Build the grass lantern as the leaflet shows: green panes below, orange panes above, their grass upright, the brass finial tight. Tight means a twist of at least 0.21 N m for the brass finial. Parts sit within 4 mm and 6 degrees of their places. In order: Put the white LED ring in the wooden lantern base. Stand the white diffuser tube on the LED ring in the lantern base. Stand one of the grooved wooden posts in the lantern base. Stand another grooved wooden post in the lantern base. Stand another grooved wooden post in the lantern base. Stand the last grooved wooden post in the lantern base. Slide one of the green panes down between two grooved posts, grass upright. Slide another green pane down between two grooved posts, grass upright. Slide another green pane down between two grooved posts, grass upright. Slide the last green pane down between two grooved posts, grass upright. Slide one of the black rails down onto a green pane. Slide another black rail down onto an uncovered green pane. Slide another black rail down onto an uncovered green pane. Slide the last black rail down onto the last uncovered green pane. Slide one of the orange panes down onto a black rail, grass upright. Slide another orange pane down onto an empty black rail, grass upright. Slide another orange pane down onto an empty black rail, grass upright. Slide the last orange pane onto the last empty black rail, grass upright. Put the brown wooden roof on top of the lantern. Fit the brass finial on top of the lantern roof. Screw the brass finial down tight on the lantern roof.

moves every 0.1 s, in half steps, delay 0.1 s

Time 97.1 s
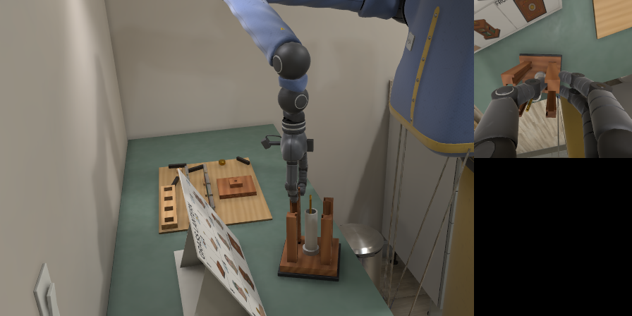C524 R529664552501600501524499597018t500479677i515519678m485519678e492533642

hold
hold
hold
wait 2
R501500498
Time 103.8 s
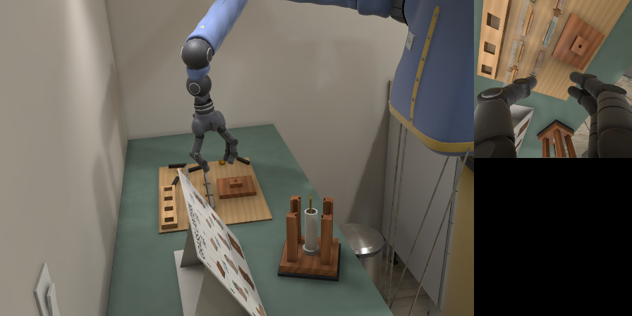C524 R468672627515599502589485542060t500458677i515540678m485541678e507540708

R424520593508536497500
R424522591507532499500
R426524592507526499500
R436524581504518500500e494518493
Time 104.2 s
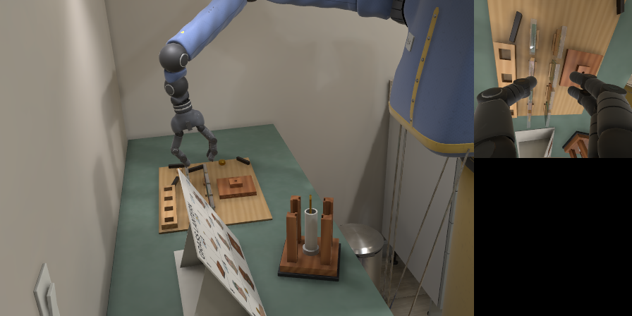C524 R450677648519598502596481518060t500458677i515540678m485541678e508545711

R444524567504510502500e493516490
R463520543
R485518519
R497510503
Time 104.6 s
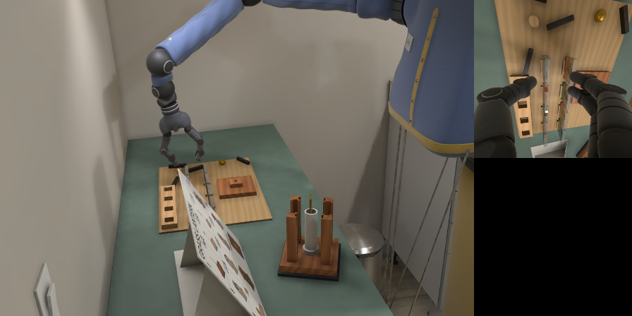C524 R441683659519598502597481514060t500458677i515540678m485541678e508548710

hold
hold
hold
hold
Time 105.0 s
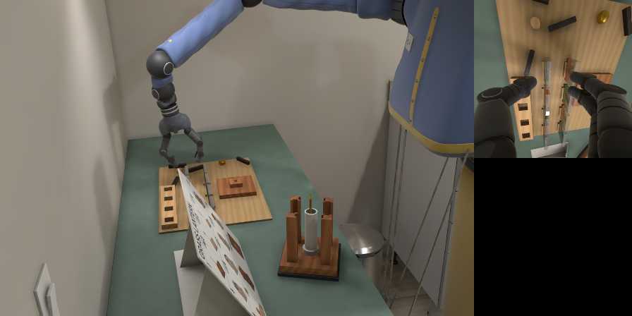C524 R441683659519598503597481514060t500458677i515540678m485541678e508548710

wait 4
Rt500503501m500499500
Rt500521504i500490503m500490503
Rt500548502i500485509m500484509
Rt500569491i500478510m500477510
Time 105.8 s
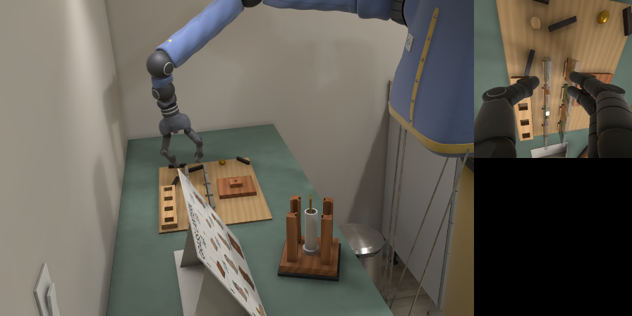C524 R441683659519598503597481514035t500477681i515534682m485535682e508548710

Rt500572477i500479506m500478506
Ri500483502m500483502
Rt500528482
Rt500522486
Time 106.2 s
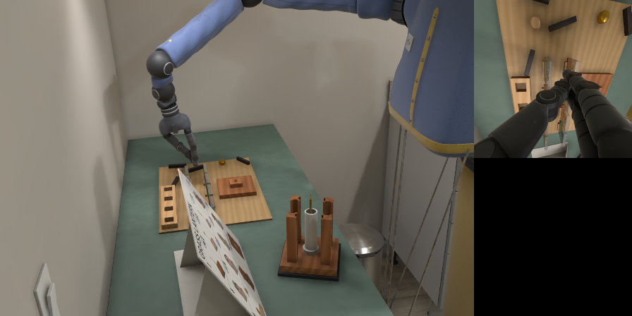C524 R441683659519598503597481514000t500525675i515530691m485530691e508548710

Rt500519486i500484499m500484499
Rt500495502
Rt500496502i500483498m500483498
Rt500491504
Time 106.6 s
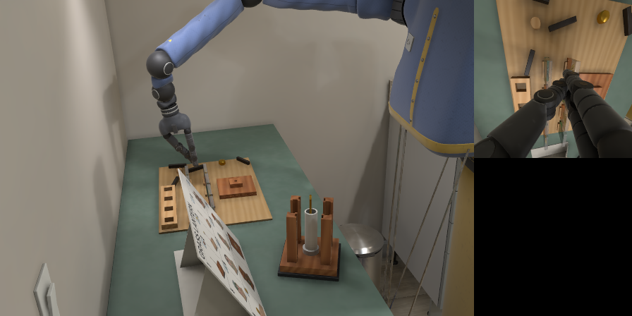C524 R441683659519598503597481514000t500517678i515525691m485525691e508548710

Rt500490504
Rt500490504
Rt500490504
Rt500490503
